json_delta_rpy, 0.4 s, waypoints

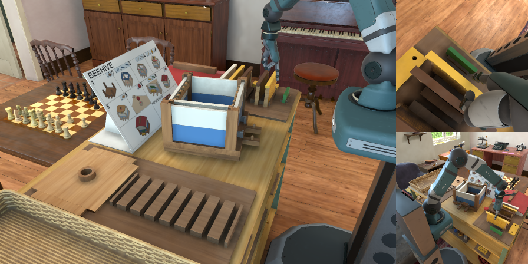R 480 -295 152, 60 -3 -80, -80 5 -60, 0, tips 25 79 95, 26 138 103, 5 40 64. Base. Camera 192 964 611, 35 -77 -53, -91 -42 0

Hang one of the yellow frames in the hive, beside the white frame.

{"arm": {"position": {"x": -2.6, "y": 0.1, "z": -43.3}, "thumb": {"thumb_x": 0.4, "thumb_y": 0.1, "thumb_z": 0.1}, "index": {"index_x": 0.4, "index_y": 0.3, "index_z": 0.0}}, "base": {"forward": 0.1, "left": 0.0, "turn_left": 0.0}}
